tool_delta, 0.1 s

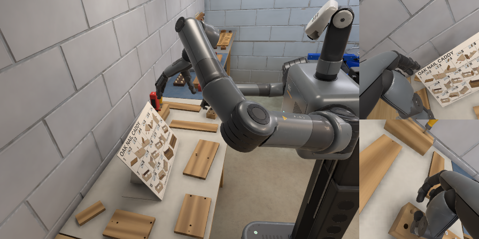R 121 835 1306, 0 100 0, -90 0 44, 7, tips 17 30 108, 25 63 109, 6 44 75, -13 40 67. L -43 402 766, 0 100 0, 99 0 -11, 96, tips 17 13 122, 29 -106 123, 6 -107 125, -18 -107 121. Base. Camera 892, -5 57 82, 100 8 0

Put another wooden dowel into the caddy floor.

R500500501500500500501t500500500i500500500m500500499r500500499 L500500500
